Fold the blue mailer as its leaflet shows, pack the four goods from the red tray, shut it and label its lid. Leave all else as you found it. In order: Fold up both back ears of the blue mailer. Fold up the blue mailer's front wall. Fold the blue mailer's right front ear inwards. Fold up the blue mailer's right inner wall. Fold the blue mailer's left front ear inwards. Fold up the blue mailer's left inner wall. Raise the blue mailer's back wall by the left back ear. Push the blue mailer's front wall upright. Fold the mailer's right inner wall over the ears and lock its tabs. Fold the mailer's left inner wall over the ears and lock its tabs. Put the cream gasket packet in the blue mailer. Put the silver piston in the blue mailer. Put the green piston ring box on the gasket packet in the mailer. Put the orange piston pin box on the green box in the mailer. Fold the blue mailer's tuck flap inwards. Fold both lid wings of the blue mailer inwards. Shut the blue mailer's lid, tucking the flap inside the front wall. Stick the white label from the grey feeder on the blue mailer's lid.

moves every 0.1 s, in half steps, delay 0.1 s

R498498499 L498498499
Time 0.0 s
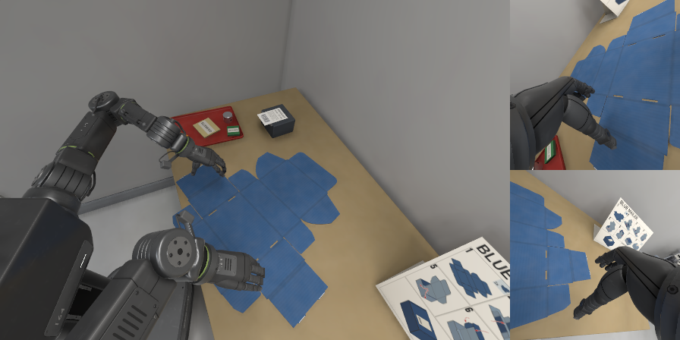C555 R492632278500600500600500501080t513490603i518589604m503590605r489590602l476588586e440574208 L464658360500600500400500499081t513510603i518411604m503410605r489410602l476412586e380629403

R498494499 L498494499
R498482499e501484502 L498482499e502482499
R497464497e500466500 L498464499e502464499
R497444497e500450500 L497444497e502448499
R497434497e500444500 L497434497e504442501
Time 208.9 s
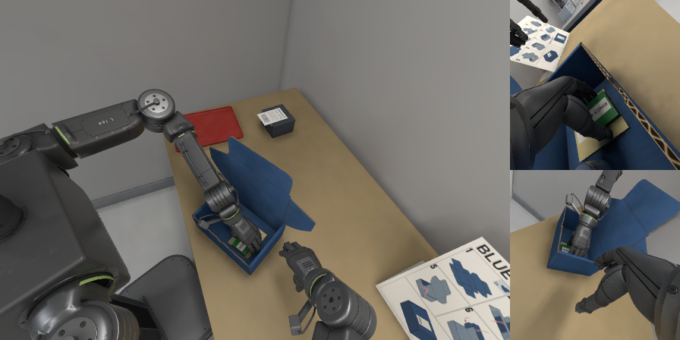C555 R524648282496600506464493593074t513496604i518583606m504583605r489583602l477582589e500603195 L494683310500600500423500564066t513500605i517421605m503423604r489422603l476423591e433607376

Lt500501500i500501500m500493501l500497499
Lt500499500m500499500
Lt500496501m500501500
L496492501t500490501i500505501m500503500
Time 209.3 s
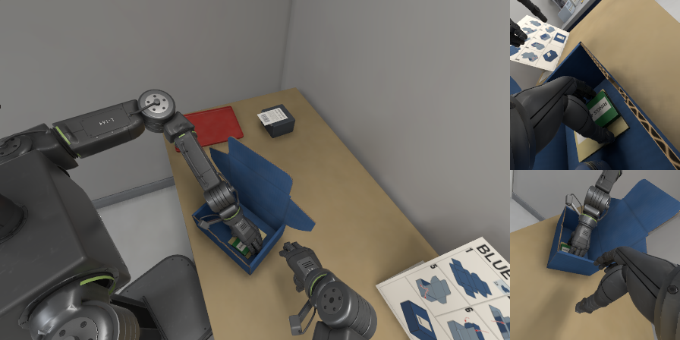C555 R525648282496600506464493593074t513496604i518583606m504583605r489583602l477582589e500603195 L495683310500600500423500564072t513503604i517419605m503417605r489420602l477419590e433608376

L498484501t500482501i500508501m500505500
L498472501t500482500i500509501
L498460501t500506499i500497500m500501500
Re502500499 L498430501t500513499i500495499e497450505
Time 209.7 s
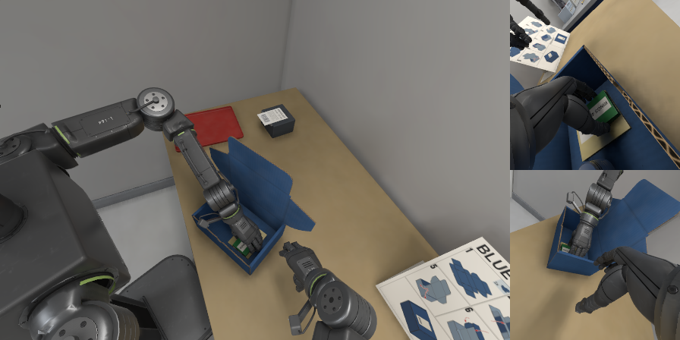C555 R525648282496600506464493593074t513496604i518583606m504583605r489583602l477582589e500603195 L494681310500600500423500564053t513489605i518425606m503421605r489420602l476419589e432606377

L498400501t500515498i500495499m500499500e493432506
L496378499t500506499i500498499e487418507
L496374499t500501500e485422506
L496408499
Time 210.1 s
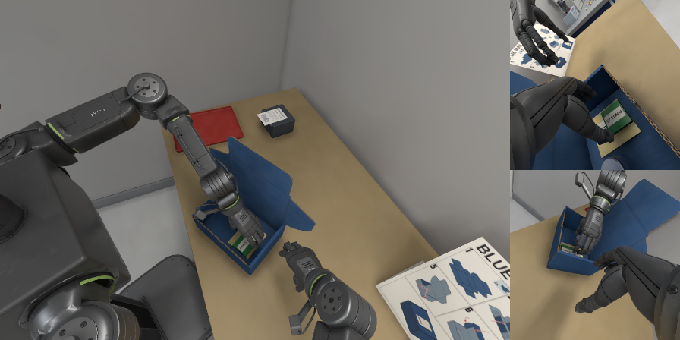C555 R524648282496600506464493593074t513496604i518583606m504583605r489583602l477582589e500603195 L495665310500600500423500564070t513503604i518420605m503420605r489420602l476419589e431597378

L496448499
Lt500499500
hold
hold
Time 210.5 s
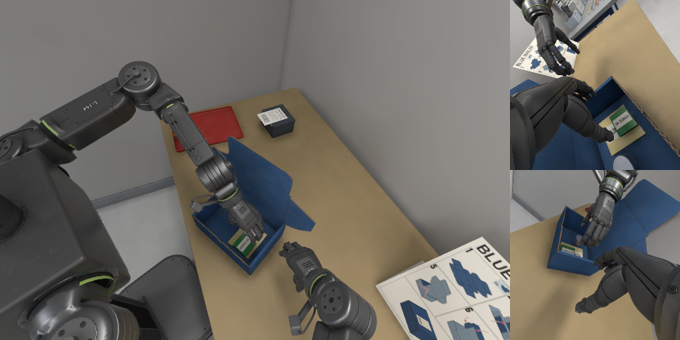C555 R524648282496600506464493593074t513496604i518583606m504583605r489583602l477582589e500602195 L494656310500600500423500564068t512501604i518420605m503420605r489420602l476419589e430589379

hold
L455500534500494500500t500494500i500508500m500506500r500505500l500505502
L412500568500488500500t500489500i500513500m500511500r500510500l500510502
L376500596500482500500t500497500i500502500m500502500r500507500l500507502e386482587
L364498606500480500500t500490500i500505500m500502500r500507500l500506501e363486591
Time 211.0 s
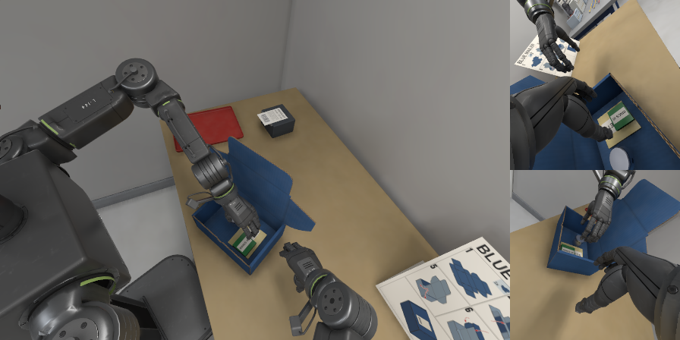C555 R525648282496600507464493593074t513496604i518583606m504583605r489583602l477582589e500602195 L490656314500600500421500562058t513496604i518427605m503425605r489424602l477424591e425589383

L362498606500480500500t500499500i500503500m500502500r500501500l500502500e351492580
L362500606501480502500t500496500m500505500r500504500l500503500e338502569
L364500606501480502500t500498500m500505500e322502556
L369500608501478502500t500493500i500503500m500501500l500501500e314508538
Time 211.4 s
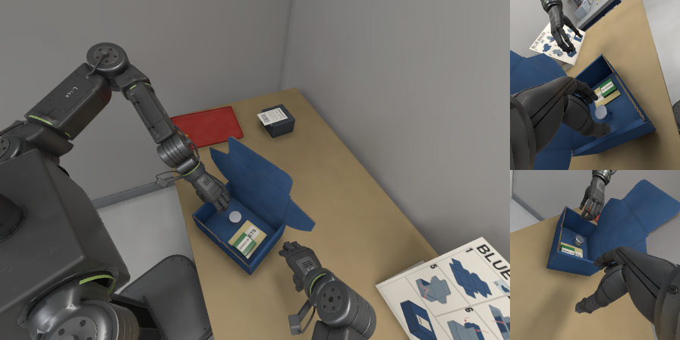C555 R524648283496600507464493593074t513496604i518583606m504583605r489583602l477582589e500603195 L468656332501600500415501553048t513491605i518432605m503429605r489430602l477430592e401587397

L392504617501462502500t501481497i500510499m500504499e318518523
L417510627499444502500t500498500i500502500m500501500e336528505
L440514635499430502500t500504500i500498500m500502500
L450514641501424502500
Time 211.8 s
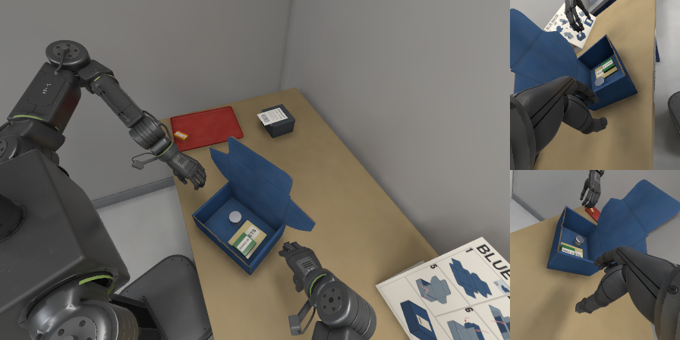C555 R524648282496600507464493593074t513496604i518583606m504583605r489583602l477582589e500603195 L450656351501600500406501535030t513479603i517438605m503433605r489432602l477431592e371590402

L452514643501424502500
L450514643502422501500
L450514643502422501500
L450514643502422501500
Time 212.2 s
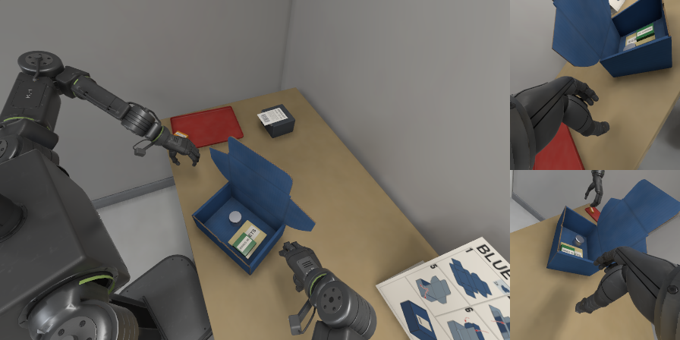C555 R524648283496600506464493593074t513496604i518583606m504583605r489583602l477582589e500603195 L442659374500600499400500493042t513488604i518433605m503433605r489432602l477431592e350596400

L451514645502422501500
L451514645502422501500
L453514645502422499500e478504487
L452514643502422499500
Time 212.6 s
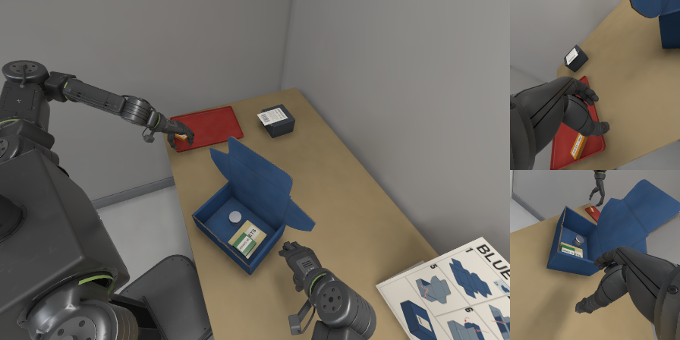C555 R524648283496600506464493593074t513496604i518583606m504583605r489583602l477582589e500603195 L434661397500600500412500452042t513488604i518433605m503433605r489432602l477431592e340600396

L453516638502424499500
L456522625502430501500
L469542589502452501500
L483558548502474501500
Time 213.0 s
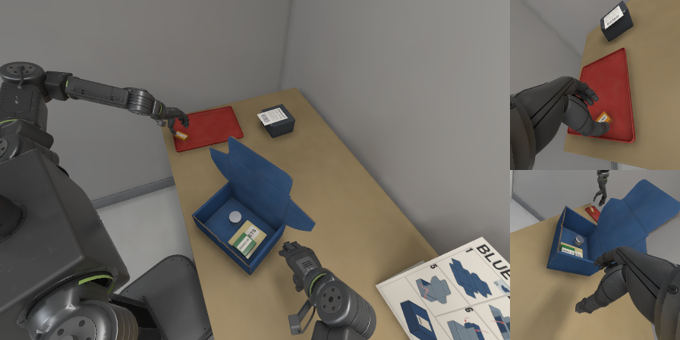C555 R524648283497600506464493593074t513496604i518583606m504583605r489583602l477582589e500603195 L427664420500600499440500420042t513488604i518433605m503433605r489432602l477431592e339601395

L492550517
hold
hold
hold
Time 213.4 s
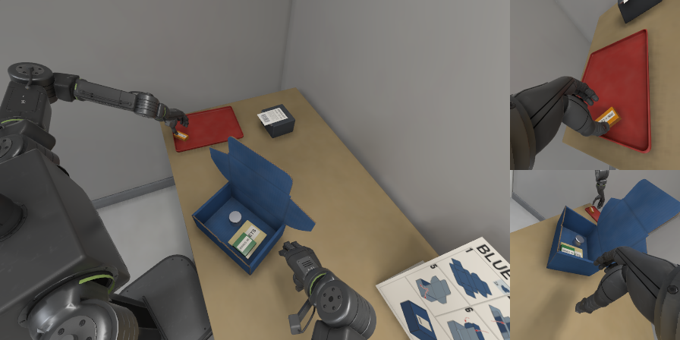C555 R524648283496600506464493593074t513496604i518583606m504583605r489583602l477582589e500603195 L425672426500600500450500414042t513488604i518433605m503433605r489432602l477431592e342602397

hold
L500500500
hold
hold
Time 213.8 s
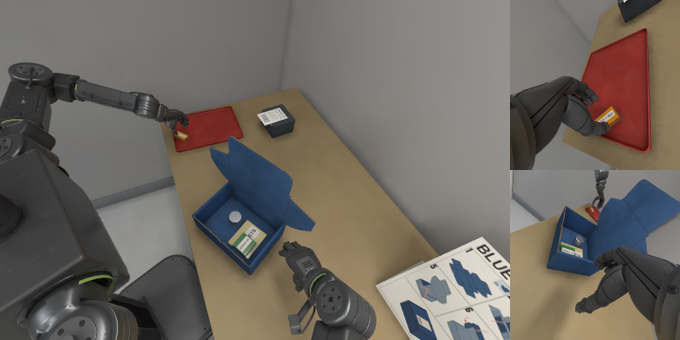C555 R524648283497600506464493593074t513496604i518583606m504583605r489583602l477582589e500603195 L425672426500600500450500414042t513488604i518433605m503433605r489432602l477431592e342602397

L497516503500496500500
L493534506500494500500
L492546508500492500500
L491548506
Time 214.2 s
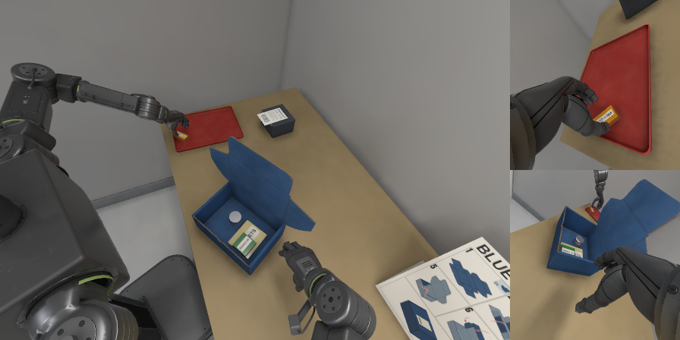C555 R524648283497600506464493593074t513496604i518583606m504583605r489583602l477582589e500603195 L425675426499600500451500413042t513488604i518433605m503433605r489432602l477431592e343602397

L495542503499496498500
L496534501
L498528499
L498524501
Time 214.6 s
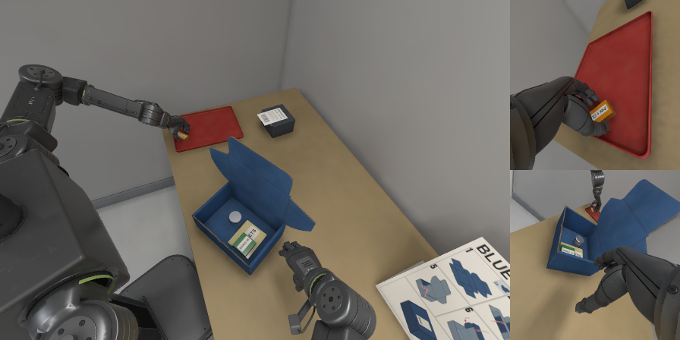C555 R524648283497600506464493593074t513496604i518583606m504583605r489583602l477582589e500603195 L424682427500600500453500411042t513488604i518433605m503433605r489432602l477431592e345604398

L498516499
hold
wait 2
Lt500495500i500504500m500505500r500505500l500505500
hold
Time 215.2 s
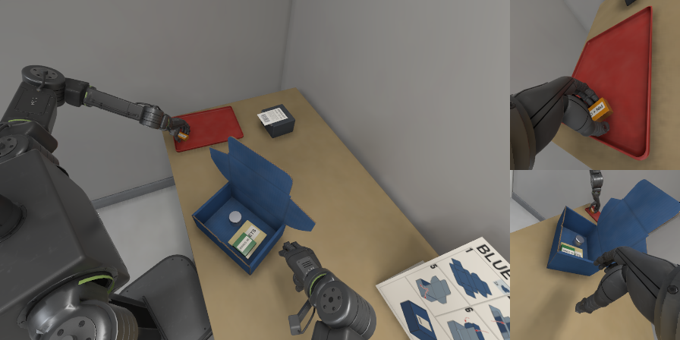C555 R524648283497600506464493593074t513496604i518583606m504583605r489583602l477582589e500603195 L424685427500600500454500411042t513488604i518433605m503433605r489432602l477431592e346605398

Li500504500r500505500
Lt500495500i500504500m500505500r500506500l500504500
Li500504500m500504500r500506500l500505500
Lm500504500r500506500
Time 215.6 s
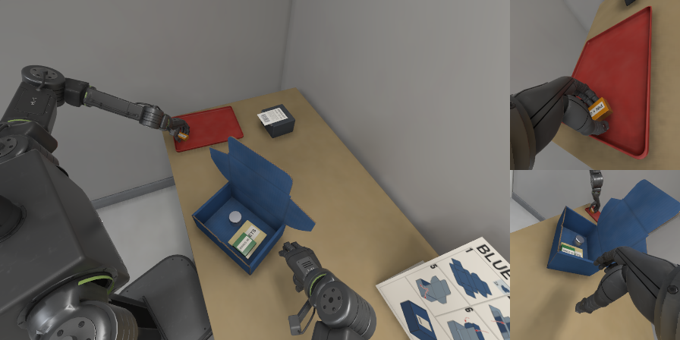C555 R524648282496600506464493593074t513496604i518583606m504583605r489583602l477582589e500603195 L424685427500600500454500411035t512486604i517438605m503438605r489438603l477436592e346605398

Lt500495500i500504500m500504500r500506500l500505500
L498504501t500495500m500504500r500506500l500505500
Lt500494500i500504500m500504500r500501499l500505500
L498504501t500494499i500504500m500504500r500500499l500505500
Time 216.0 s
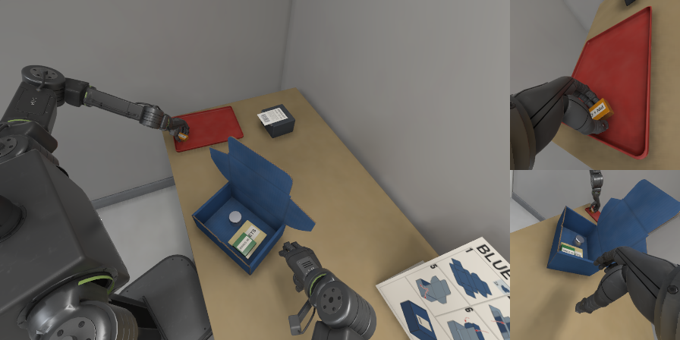C555 R524648282496600506464493593074t513496604i518583606m504583605r489583602l477582589e500603195 L424685427500600500454500411029t512484605i517442605m503444605r489445603l477442592e346605398

Lt501493499m500505500l500505500
Lt501497500i500504501m500499500l500505500
Lt501497500i500499500m500501500l500502500
Lt501491498i500502499m500501499
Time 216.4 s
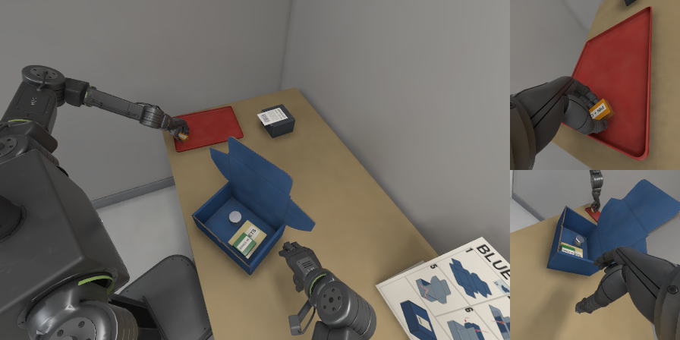C555 R524648282496600506464493593074t513496604i518583606m504583605r489583602l477582589e500603195 L424685427500600500453500411025t512483605i517445605m503446605r489444602l477448592e346605398

Lt501484497i500504498m500504499r500501500
Lt501482496i500507498
Lm500505498
Li500508498m500506498r500502500l500501500
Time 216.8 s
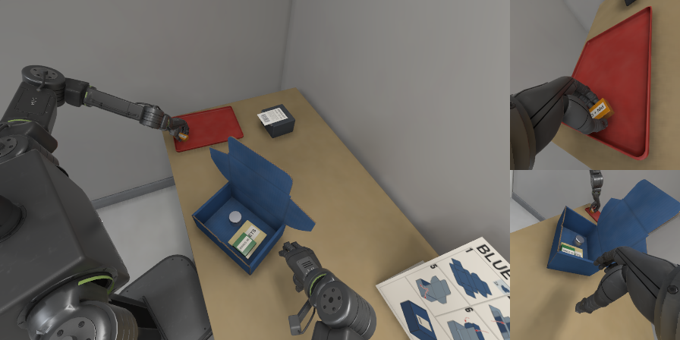C555 R524648282496600506464493593074t513496604i518583606m504583605r489583602l477582589e500603195 L424685427500600500453500411024t513482604i518445605m503445605r489445602l477448592e346605398

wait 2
L498500499
L498492499
L498486499
L498478499t500484496r501503499l501501500
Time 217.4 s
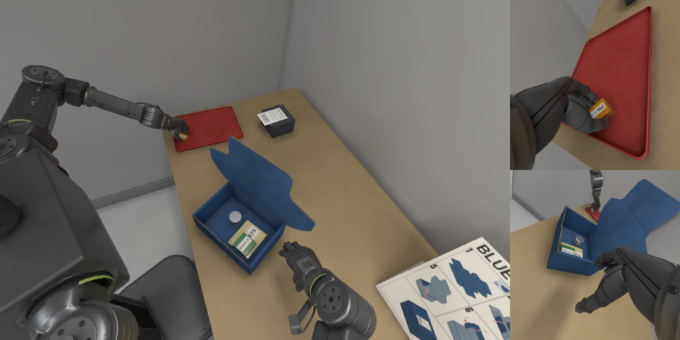C555 R524648283496600506464493593074t513496604i518583606m504583605r489583602l477582589e500603195 L424684427500600500454500411023t513481605i518445605m503446605r489445602l477449592e346605398

L498468499
L498454499
L498442501
L499434498
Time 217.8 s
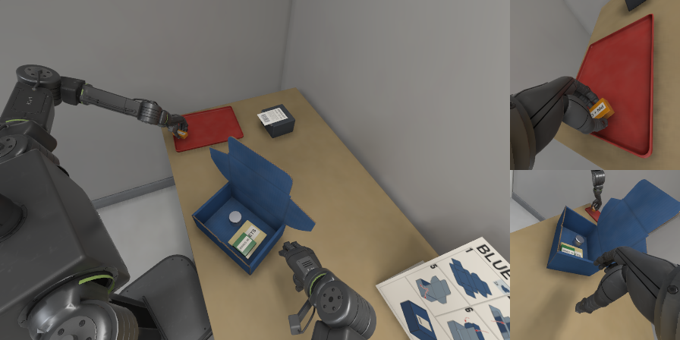C555 R524648283497600506464493593074t513496604i518583606m504583605r489583602l477582589e500603195 L424679427500600500454500411023t513481604i518445605m503446605r490446602l477450592e344604397

L499442498
L499462498
hold
hold
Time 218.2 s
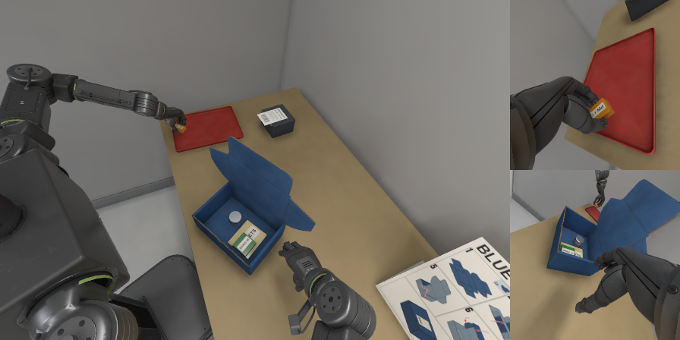C555 R524648283496600506464493593074t513496604i518583606m504583605r489583602l477582589e500603195 L424671427500600500454500411023t513481604i518445605m503446605r490446602l477450592e341602396

Lt499484496r500502499
hold
hold
hold
L500498500
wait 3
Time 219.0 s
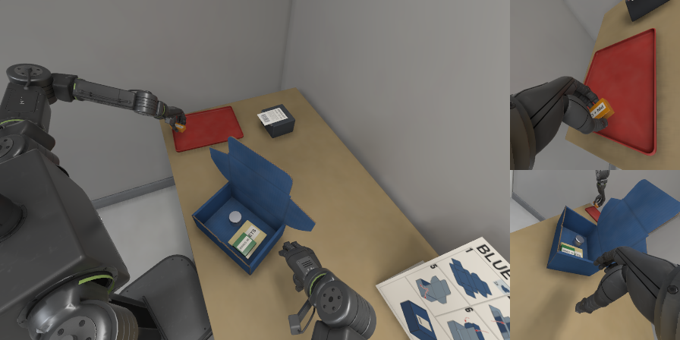C555 R524648283497600506464493593074t513496604i518583606m504583605r489583602l477582589e500603195 L424670427500600500454500411023t513481604i518445605m503446605r490446602l477450592e341602396

hold
L502466485500508500500
L508440467500518500500
L517436440500536500500
L524458417500550500500
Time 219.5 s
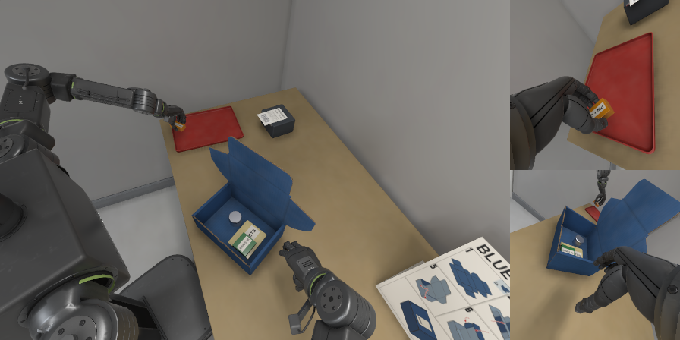C555 R524648283496600506464493593074t513496604i518583606m504583605r489583602l477582589e500603195 L425666426500600500450500413023t513481604i518445605m503446605r490446602l477450592e340602396

L528478402500558500500
L531488397500562500500
L531490395500564500500t498484496r500501500
L530492393500566500500
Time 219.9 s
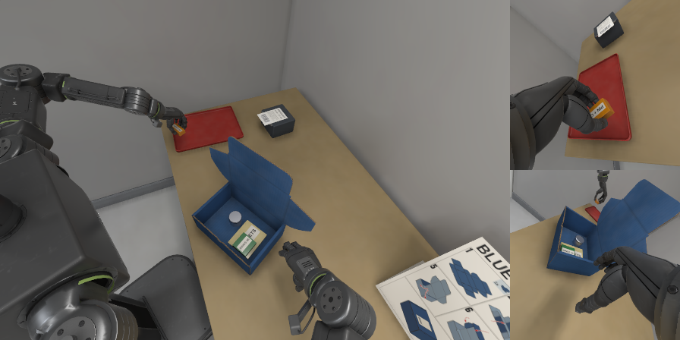C555 R524648283496600506464493593074t513496604i518583606m504583605r489583602l477582589e500603195 L429661412500600501427500431023t513481604i518445605m503446605r490446602l477450592e337602394

Re500500500 L530492393498566501500e517490508
L532492393498566501500e524486512
L532490393498566501500r500503499e535486516
L532490393498564501500e542486518
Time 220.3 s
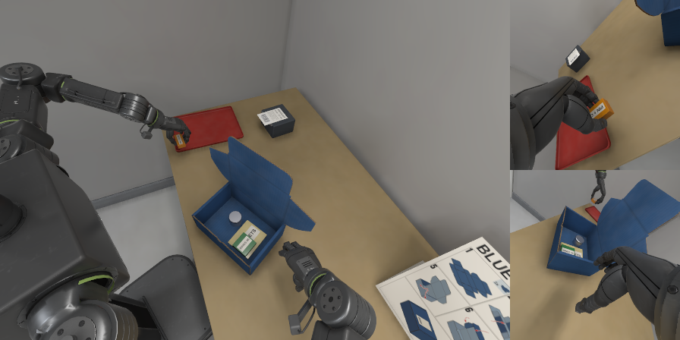C555 R524648283497600506464493593074t513496604i518583606m504583605r489583602l477582589e500603195 L434659394500600501407500462023t512481604i518446605m503445605r490445602l477449592e339601395

L530490393498564501500e544486519
L530492393498564499500e557480520
L530492393498566499500e563482521
L532490393498564501500e574474524
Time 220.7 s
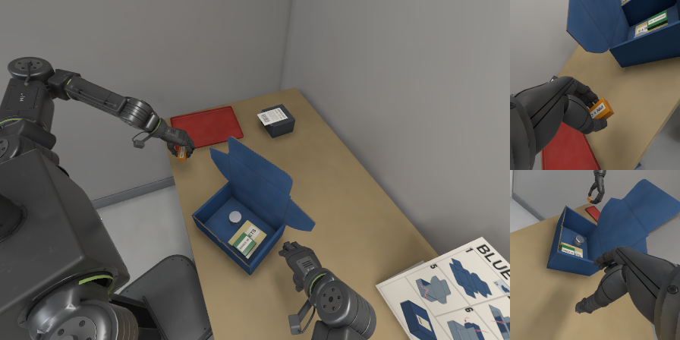C555 R524648283497600506464493593074t513496604i518583606m504583605r489583602l477582589e500603195 L440658377500600501400500498023t512481604i518446605m503445605r489445602l477449592e346598398

L538492393500562500500
L550492390500556500500
L570496387498544501500
L590498384498532499500e670480503
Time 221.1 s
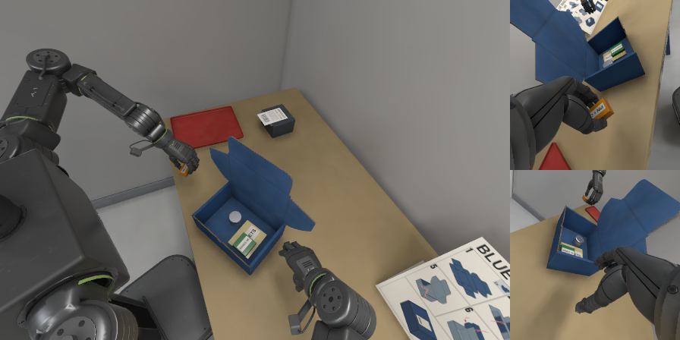C555 R524648283497600506464493593074t513496604i518583606m504583605r489583602l477582589e500602195 L446656360500600501405499532023t512481604i518446605m503445605r489445602l477449592e361594402

L603500380498524499500
L609500379499520498500
L611500378499520498500
L611498378498520499500e668500440
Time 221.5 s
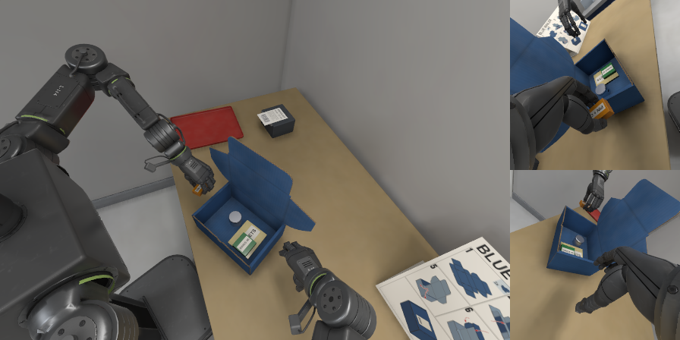C555 R525648283497600506464493593074t513496604i518583606m504583605r489583602l477582589e500602195 L462656341499600501412499548023t512481604i518446605m503445605r489445602l477449592e389591401

L611498378498520499500e655502429
L611498380498520499500e644504417
L610500381499520498500e633512408
L601502389499518496500e616518406
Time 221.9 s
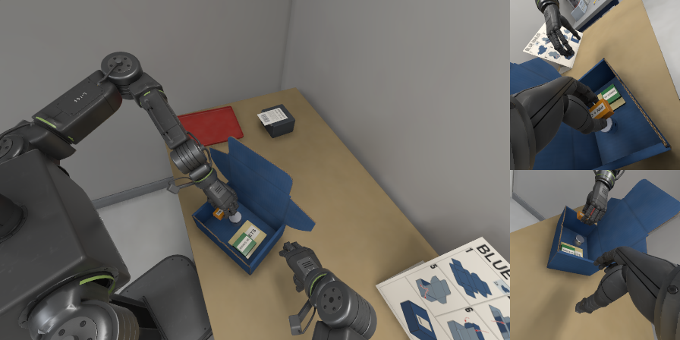C555 R525648282497600506464493593074t513496604i518583606m504583605r489583602l477582589e500603195 L481656322499600501418499557023t512481604i518446605m503445605r489445602l477449592e416591390

L572514419499512496500e577522432
L538528455e543524460
L512554484t500484496i499508497m501505498
L499576498
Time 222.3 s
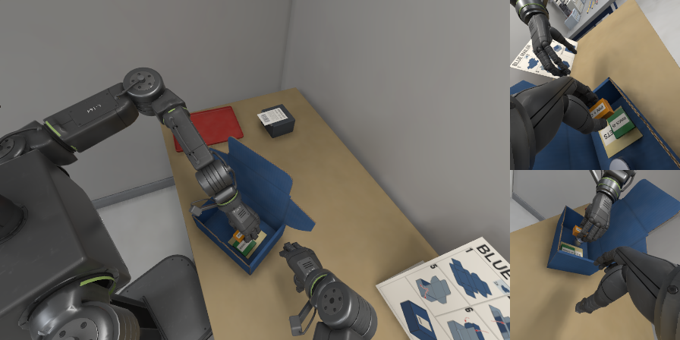C555 R525648282496600506464493593074t513496604i518583606m504583605r489583602l477582589e500602195 L494658307499600501423499564023t512481604i518446605m503445605r489445602l477449592e431594378

L498588501
L498586499
L498570499
L496550499
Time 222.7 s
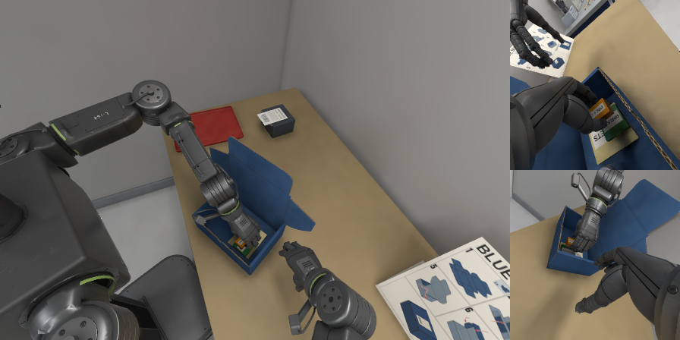C555 R524648283497600506464493593074t513496604i518583606m504583605r489583602l477582589e500603195 L495671307500600500423500564023t512481604i517446605m504445605r489445602l477449592e432603377

L496536501
L496526501
L498518499
hold
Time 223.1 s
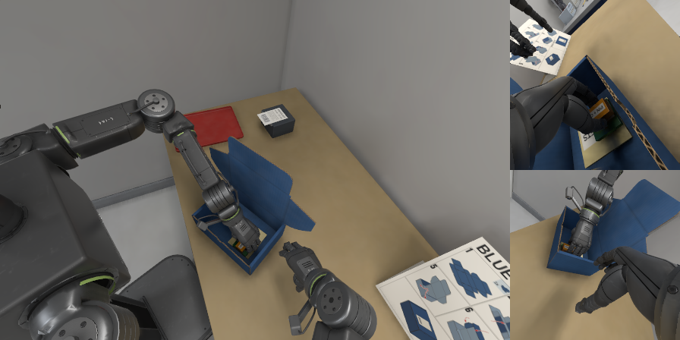C555 R524648282496600506464493593074t513496604i518583606m504583605r489583602l477582589e500603195 L495679307500600500423500564023t512481604i517446605m504445605r489445602l477449592e433608376

hold
hold
Lt500488498i500506499m500504499r500502499
Lt500496500i500502500m500501500r500501500
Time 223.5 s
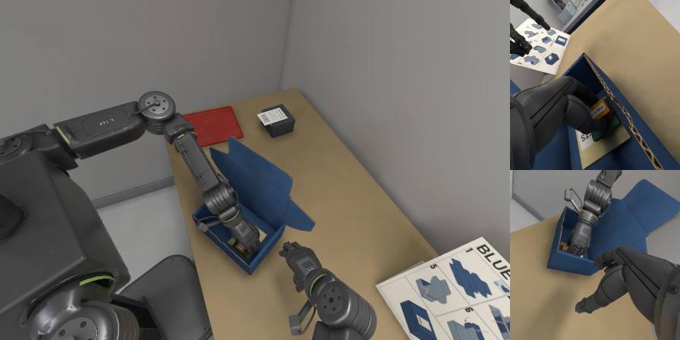C555 R524648282496600506464493593074t513496604i518583606m504583605r489583602l477582589e500603195 L495680307500600500423500564023t512481604i517446605m504445605r489445602l477450592e433609376

Lt500501500i500499500m500499500r500499500l500499500
Lt500501500i500499500m500499500r500498500l500498500
Lt500501500i500498500m500498500r500498500l500497500
Lt500502500i500497500m500497500r500497500l500497500
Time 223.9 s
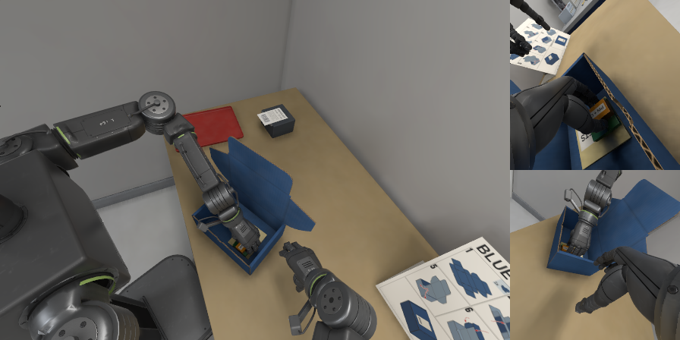C555 R524648282496600506464493593074t513496604i518583606m504583605r489583602l477582589e500603195 L495680307500600500423500564027t512484605i517444605m504444606r489444602l478449592e433609376

Lt500505500i500494500m500493500r500493500l500492500
Lt500507499i500492500m500490500r500490500l499487500
Lt501507499i500493500l500489500
Lt501502499m500493499l500490500
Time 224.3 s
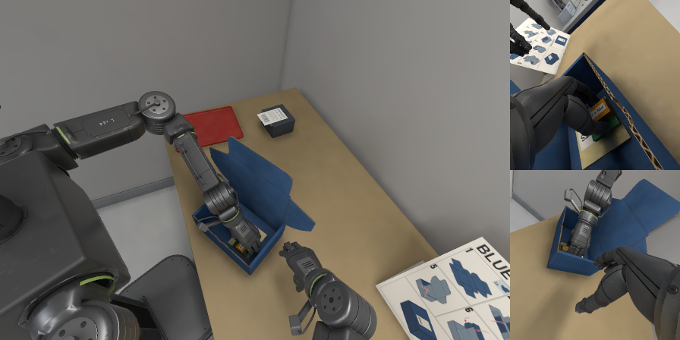C555 R524648282496600506464493593074t513496604i518583606m504583605r489583602l477582589e500603195 L495680307500600500423500564039t512488604i517438605m504437605r489436602l477439592e433609376

Lt501498500i500498500m500498500
hold
Lm500501500
Li500499500
L496498501
L496492501
L496486501
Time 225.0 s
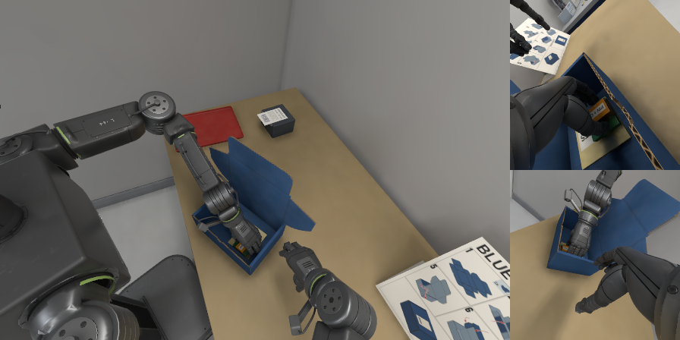C555 R524648282496600506464493593074t513496604i518583606m504583605r489583602l477582589e500603195 L495680307500600500423500564041t513488604i517434605m504434605r489433602l477432592e433609376

L498478501
L498470499e501474502
L498444499e499456504
L498416499
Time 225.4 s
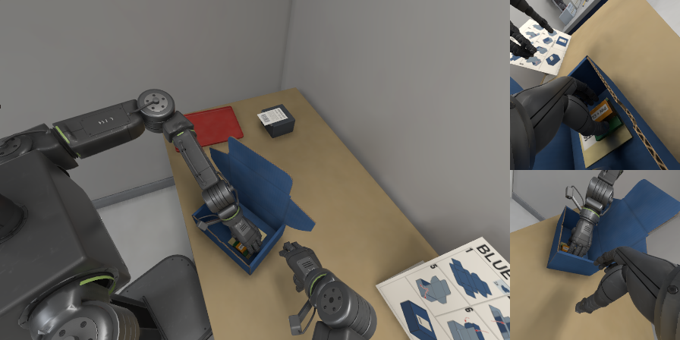C555 R524648282496600506464493593074t513496604i518583606m504583605r489583602l477582589e500603195 L495677307500600500423500564041t513488604i517434605m504434605r489433602l477432592e433607376

L498390501
L496386501
L496414501
L496452499
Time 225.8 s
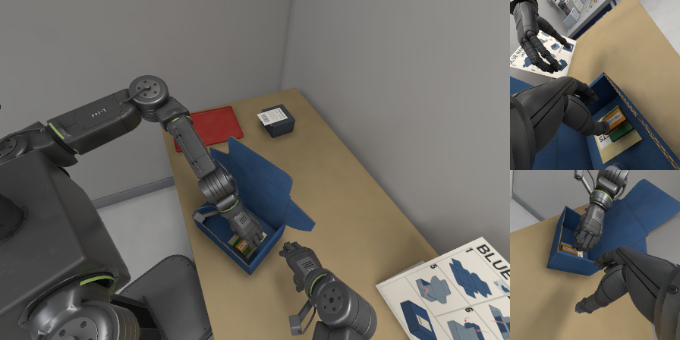C555 R524648282496600506464493593074t513496604i518583606m504583605r489583602l477582589e500603195 L495662307500600500423500564041t513488604i517434605m504434605r489433602l477432592e431597378

hold
hold
hold
hold
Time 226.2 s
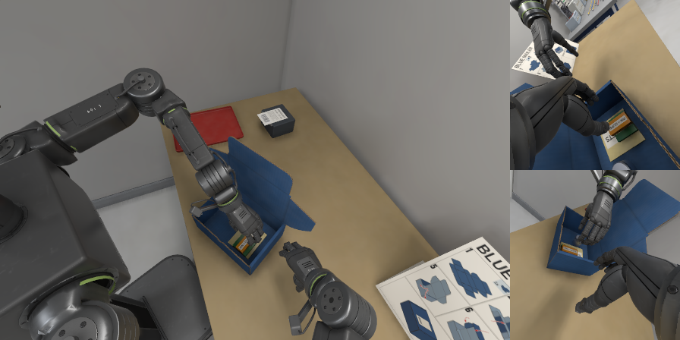C555 R525648282496600506464493593074t513496604i518583606m504583605r489583602l477582589e500603195 L495656307500600500423500564041t513488604i517434605m504434605r489433602l477432592e431594378

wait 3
L496500501
hold
hold
R496494501 L496494501e501490498
R498482501e502484501 L496482501e501478498
R498464501e502466501 L498464499e501462498
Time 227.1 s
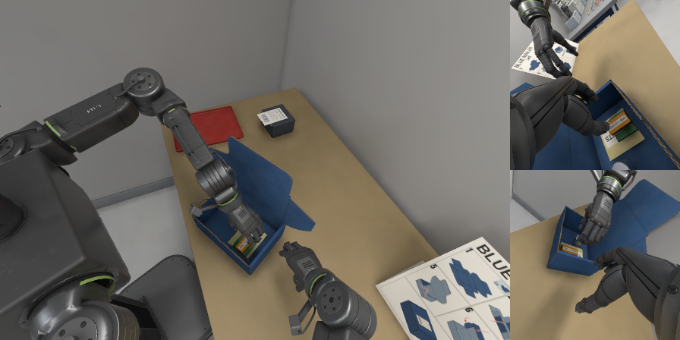C555 R524648282496600506464493593074t513496604i518583606m504583605r489583602l477582589e500603195 L495656307500600500423500564041t513488604i517434605m504434605r489433602l477432592e431593378

R498446499e501452502 L498446499e501450498
R496432499e501444502 L498432499e499442498
R496432499e501444502 L496434501e500442500
R496438501e502446501 L496438501e500444500
